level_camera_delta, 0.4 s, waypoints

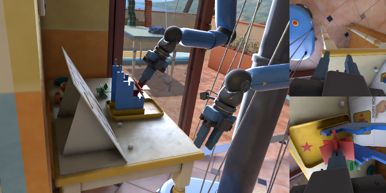R 24 332 955, -47 87 -17, -82 -50 -28, 2. L 231 420 650, -29 96 -7, -90 -29 -32, 38. Base. Camera 471, 4 39 92, 100 -9 0

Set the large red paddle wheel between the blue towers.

R496508499500500500498 L500500500 B500500500
